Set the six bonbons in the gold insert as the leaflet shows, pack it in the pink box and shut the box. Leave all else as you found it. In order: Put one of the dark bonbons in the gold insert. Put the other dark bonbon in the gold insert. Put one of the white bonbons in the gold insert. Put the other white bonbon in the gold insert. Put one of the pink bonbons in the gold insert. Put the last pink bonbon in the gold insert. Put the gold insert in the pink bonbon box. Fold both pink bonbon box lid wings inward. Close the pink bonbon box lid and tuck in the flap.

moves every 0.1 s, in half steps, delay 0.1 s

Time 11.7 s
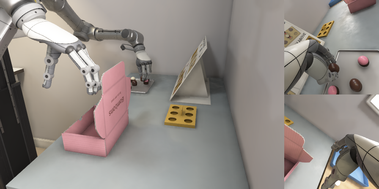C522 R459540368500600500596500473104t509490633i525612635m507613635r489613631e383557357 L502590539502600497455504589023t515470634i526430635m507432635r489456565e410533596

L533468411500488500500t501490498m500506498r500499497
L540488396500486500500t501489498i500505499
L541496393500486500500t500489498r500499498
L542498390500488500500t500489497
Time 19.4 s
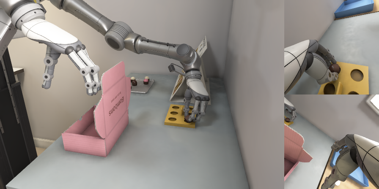C522 R459540368500600500596500473104t509490633i525612635m507613635r489613631e382557357 L545599436477597487461503592024t515471634i526431636m507429635r489457571e473530505

Lt501487497i499505499r500500497
Lt501489497i499506498m500506498r500500497
Lt501489497r500500497
Lt501490497i499507498r500500497
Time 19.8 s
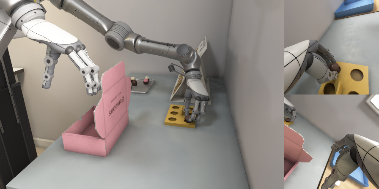C522 R459540368500600500596500473104t509490633i525612635m507613635r489613631e382557357 L545600436477597487461503592022t516468634i526430635m507429635r489457567e473530505

Lt501489498r500499497
Lt501489498i499506499r500499497
L494496502501502497500t501489497r500499497
L494494500504510488500t501489497r500499497
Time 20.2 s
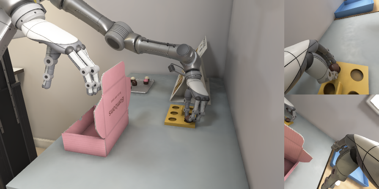C522 R459540368500600500596500473104t509490633i525612635m507613635r489613631e382557357 L545599436477597487461503592022t515468634i526431636m507430635r489456563e473530505

L491492499506518478500t501489497
L488490498509524473500t501489497r500499498
L488492498508524471500t501489497r500499499
L491492499507524469500t500489497r500499499
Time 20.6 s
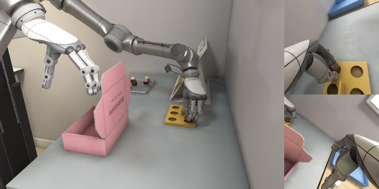C522 R459540368500600500596500473104t509490633i525612635m507613635r489613631e382557357 L544598436491599494474503597022t515468634i526431636m507430635r489454561e472533508

L492494501505524470500t500489497
L490496502504524468500t500489497
L490498502503524469500t500489497
L490500502501524470500t500489497
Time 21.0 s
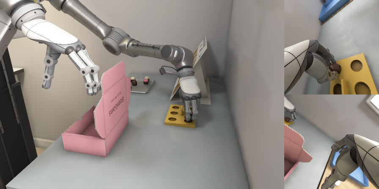C522 R459540368500600500596500473104t509490633i525612635m507613635r489613631e382557357 L544598436516599498494503600022t515468634i526431636m507430635r489454560e468539515

L491500504499524470500t500489497
L491502504499526470500t500489497
L491502506497524471500t500489497
L491502506496524469500t500489497
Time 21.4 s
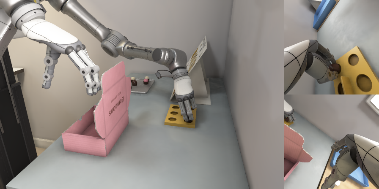C522 R459540368500600500596500473104t509490633i525612635m507613635r489613631e382557357 L543598436534594494511503599022t515468634i526431636m507430635r489454560e466541519

L491504504494524470500t500489497
L493502505493524471500t500489497
L494502507491522473500t500489497
L495502504494514481500t500489497
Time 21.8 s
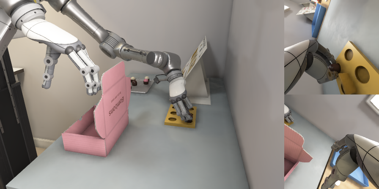C522 R459540368500600500596500473104t509490633i525612635m507613635r489613631e382557357 L543599437553583481530503595022t515468634i526431636m507430635r489454560e462545527

Lt500489497
Lt500489497
Lt500489497
Lt500492498i499505498m500504498
Lt500497499i500502499m500501499
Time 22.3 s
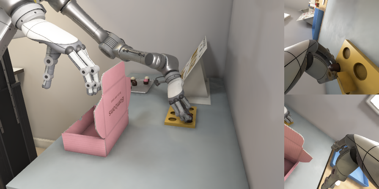C522 R459540368500600500596500473104t509490633i525612635m507613635r489613631e383557357 L543599437555581479532503595022t515468634i526431636m507430635r489454560e461545528

Lt500501500i500499500m500499500
hold
Li500499500m500499500
Lt500501500i500499500m500499500
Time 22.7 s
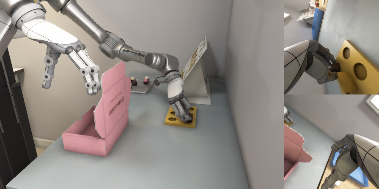C522 R459540368500600500596500473104t509490633i525612635m507613635r489613631e382557357 L543599437555581479532503595025t515470634i526429636m507428635r489454560e461545528

Lt500503500i500497500m500497500
Lt499506500i500493500m500494500r500501503
Li500494500m500496500r500501506
Li500497500r500501507
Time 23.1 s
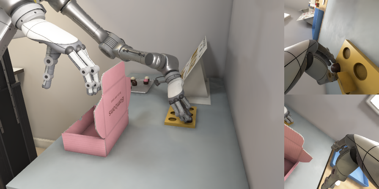C522 R459540368500600500596500473104t509490633i525612635m507613635r489613631e382557357 L543599437555581479532503595031t515473634i526426636m507425635r489454561e461545528

Lr500501506
Lr500501505
Lr500501504
hold
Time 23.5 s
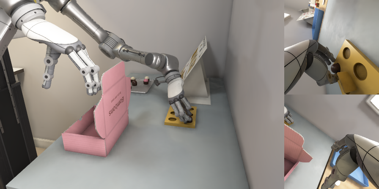C522 R459540368500600500596500473104t509490633i525612635m507613635r489613631e382557357 L543599437555581479532503595037t514476634i526423636m507423635r489456569e461545528

hold
L498470501500502500500
L496442506t500499500i500501500
L489428522499498503500
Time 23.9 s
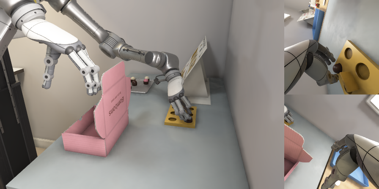C522 R459540368500600500596500473104t509490633i525612635m507613635r489613631e382557357 L543595437555581479533503594037t514476634i526423636m507423635r489456571e461545528

L480434540500496504500
L468456567500490511500
L461480585500484517500
L453496598499480520500
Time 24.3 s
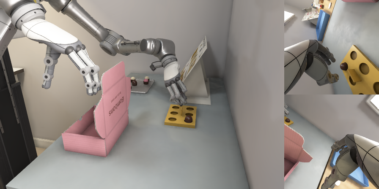C522 R459540368500600500596500473104t509490633i525612635m507613635r489613631e382557357 L537584449551584483526504597036t514475634i526424636m507423635r489456571e458544543

L453500603499480520500
L452500606499482520500
L449500604499482520500e448502575
L449502604499482520500
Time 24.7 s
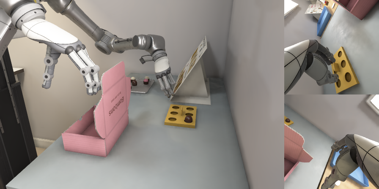C522 R459540368500600500596500473104t509490633i525612635m507613635r489613631e382557357 L528584468542590487514507599036t514475634i526424636m507423635r489456571e451545556

L452502606501482519500
L452500606501482519500
L452502606499482520500
L449502604500482522500
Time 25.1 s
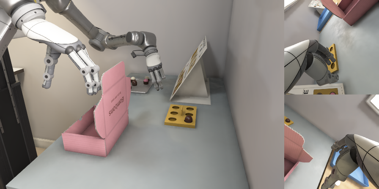C522 R459540368500600500596500473104t509490633i525612635m507613635r489613631e382557357 L518585489532594492500509600036t514475634i526424636m507423635r489456571e439544572

L451500604500482522500e444474565
L452500606501482519500e443472562
L452502606501482519500
L451502604499482520500
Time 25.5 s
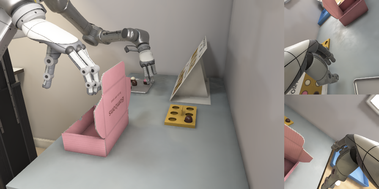C522 R459540368500600500596500473104t509490633i525612635m507613635r489613631e383557357 L506585514518598495484507598036t514475634i526424636m507423635r489456571e423536589

L451502604499482520500
L455500598500480522500
L458502590500480522500
L459512585501486514500
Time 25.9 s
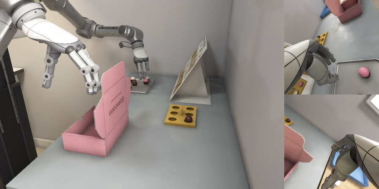C522 R459540368500600500596500473104t509490633i525612635m507613635r489613631e383557357 L497586532506600496471506596036t514475634i526424636m507423635r489456571e414529598

L458522584503494507500e451476524
L465524568501498504500
L476522546
L488512524
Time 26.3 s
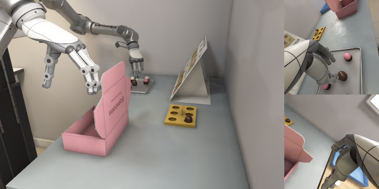C522 R459540368500600500596500473104t509490633i525612635m507613635r489613631e383557357 L490590547501600496467504594036t514475634i526424636m507423635r489456571e404524603

L494504507
hold
hold
hold
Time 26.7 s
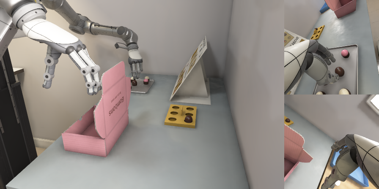C522 R459540368500600500596500473104t509490633i525612635m507613635r489613631e383557357 L489591549501600497467503594036t514475634i526424636m507423635r489456571e403523604

hold
hold
L499498496
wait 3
L497514497
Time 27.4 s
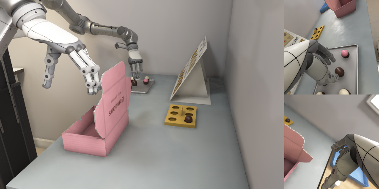C522 R459540368500600500596500473104t509490633i525612635m507613635r489613631e383557357 L489592549501600497467503594036t514475634i526424636m507423635r489456571e403524604

L497530497
L497538497
L499536498t500498500i500502500m500502500
L497528499t501495500i500506500m500505500
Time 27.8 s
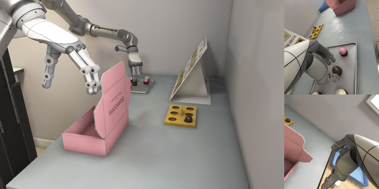C522 R459540368500600500596500473104t509490633i525612635m507613635r489613631e383557357 L489597549501600497467503594036t514475634i526424636m507423635r489456571e403526602

L497516499m500505500
L497506499t501495500i500506500m500505500
Lt501496500i500506500m500505500
Lt500501500i500501500m500505500
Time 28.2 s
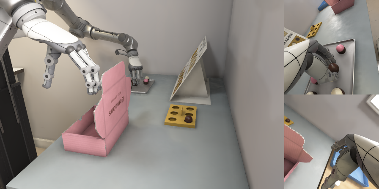C522 R459540368500600500596500473104t509490633i525612635m507613635r489613631e383557357 L489601549501600497467503594026t515471634i526429636m507428635r489456571e403529601

Lt500498499i499503499m500501499
L497494499t501493499i499504499m500501499r500500499
L497472499t501487497i499506498m500502498r500500497
L499444496t501486496m500504498
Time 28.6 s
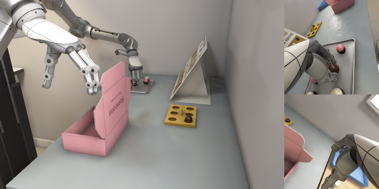C522 R459540368500600500596500473104t509490633i525612635m507613635r489613631e383557357 L489601549501600497467503594024t515471634i526431636m507430635r489456571e403528601

L502424488t501488497i499507498m500505498r500500497
L505422474500498500500t501489497i499508498r500500497
L515440447500488500500t501489498r500500497
L526464419500478500500t501489497r500500497
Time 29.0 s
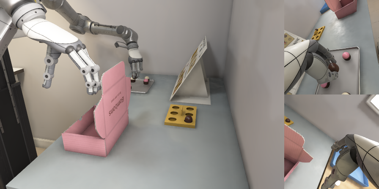C522 R459540368500600500596500473104t509490633i525612635m507613635r489613631e383557357 L490588546501600497466503594022t515469634i526431636m507430635r489456567e404522604

L531482399499474498500t501488497r500499497e532560457
L532488392499474498500t501488497r500499497e535574443
L532492392499474498500t501488497r500499497e542578432
L535492393499474498500t501488497e547576423
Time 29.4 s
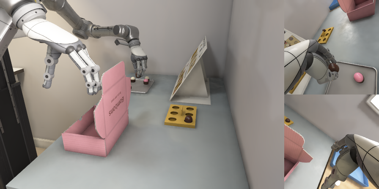C522 R459540368500600500596500473104t509490633i525612635m507613635r489613631e383557357 L496583528501600497451503587022t515469634i526431636m507431635r489455563e410532597

L542494395499474498500t501488497r500499498e551576413
L547496397499474498500t501488497
L555498400499474498500t501488497r500499499
L561500405501474497500t501488497
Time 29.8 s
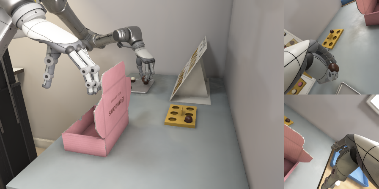C522 R459540368500600500596500473104t509490633i525612635m507613635r489613631e383557357 L505582507501600497436503576022t515469634i526431636m507431635r489454560e420547580

L566502411501474497500t501488497
L572504415499474498500t501488497
L575506418499474498500t501488497
L573510419501474497500t501488497
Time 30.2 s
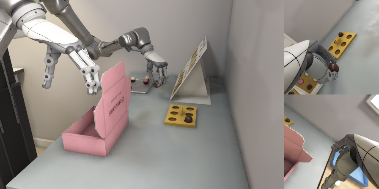C522 R459540368500600500596500473104t509490633i525612635m507613635r489613631e383557357 L519583488502600497422503563022t515469634i526431636m507431635r489454560e433555559

L564516423501480497500t501488497
L553524429501488497500t501488497
L540526445t501488497
L526524462t501488497m500505499
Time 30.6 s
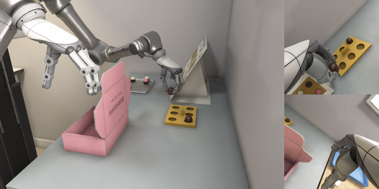C522 R459540368500600500596500473104t509490633i525612635m507613635r489613631e383557357 L533586472502600498414503551022t515469634i526431636m507431635r489454560e444556540

L511514480t501488497
Lt501488497
Lt501488497
Lt501488497
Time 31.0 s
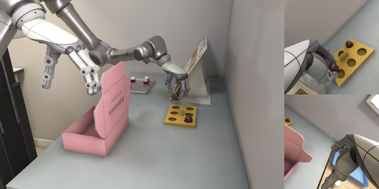C522 R459540368500600500596500473104t509490633i525612635m507613635r489613631e383557357 L536589466503600498414503551022t515469634i526431636m507431635r489454560e446556534

Lt501488497
Lt501488497
L499500503t501488497
L500500504t501488497
Lt501488497
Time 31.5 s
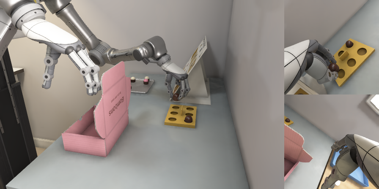C522 R459540368500600500596500473104t509490633i525612635m507613635r489613631e383557357 L536590466503600498414504551022t515469634i526431636m507431635r489454560e446556534

Lt501488497
Lt501488497
Lt501488497
L498508501t501488497
L498524501t501488497
L496538501t501488497
